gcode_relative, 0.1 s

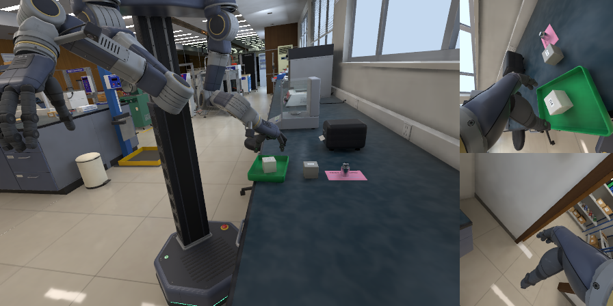R 399 -382 340, 0 0 -100, 88 -47 0, 96, tips 15 -12 123, 21 106 124, 4 106 125, -13 107 122, -28 104 102. L 277 247 102, -37 23 -90, -52 -85 0, 88, tips 15 5 124, 24 -99 126, 7 -98 125, -10 -40 66, -22 -39 59. Camera 908 -315 417, -80 48 -36, 54 83 -10

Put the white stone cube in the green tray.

T2 G91 G1 X-0.3 Y-0.2 Z18.5 A-0.2 B0.3 C0.0 S88.1
